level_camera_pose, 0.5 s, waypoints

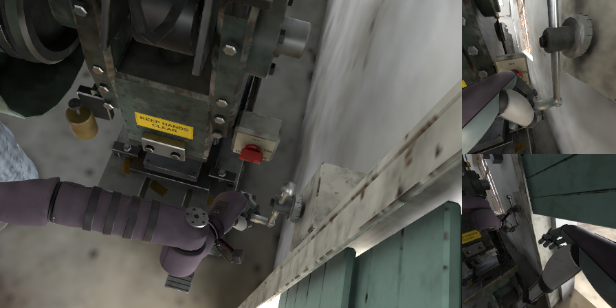R -28 902 -74, -14 65 74, 92 -18 34, 114, tips 15 -24 137, 21 109 141, 4 109 141, -13 110 136, -28 111 118. L 156 974 307, 59 80 9, -24 28 -93, 0, tips 17 -51 129, 19 -38 60, 5 -30 118, -5 -21 98, -24 -25 88. Camera 1940, 9 90 43, 100 -10 0
R493726231486565574592482534114t500500500i500500500m500500500r500500500l500500500 L539743327559580509476528407000t500500500i500500500m500500500r500500500l500500500

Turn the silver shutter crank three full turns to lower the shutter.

R493726231486565575593482533114 L539742330558581508477526406000t499528506i502501508m500489510r497493512l498494510
